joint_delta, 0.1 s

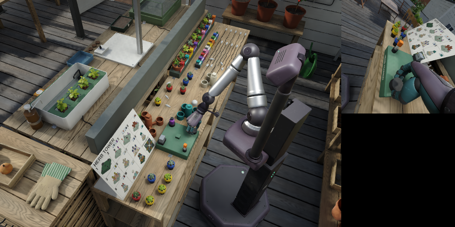R joints 32 54 51 127 -9 11 -78, 342 184 72, 0 0 -100, -2 100 0, 31, tips 13 21 124, 23 67 125, 5 68 125, -10 42 56, -22 42 51. Torso joints 704. Base. Camera -344 1018 1461, 48 -44 -75, -65 -76 3

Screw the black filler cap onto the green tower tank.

R421438444613683179678485t504528491i498487496m500485494r500500500l500500500 B500500500
